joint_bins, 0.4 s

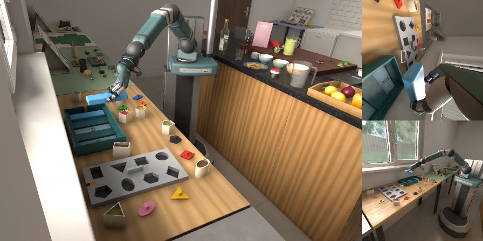R joints 31 47 69 7 -62, 724 -424 199, 17 -72 -68, 97 24 -1, 30, tips 16 16 124, 15 78 125, 6 45 62. Torso joints 635. Base. Camera 1735 -276 643, -87 14 -48, 13 99 5

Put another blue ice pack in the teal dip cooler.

130 186 66 131 126 39 128 128 128 128 128 128 128 128 128 128 128 128 128
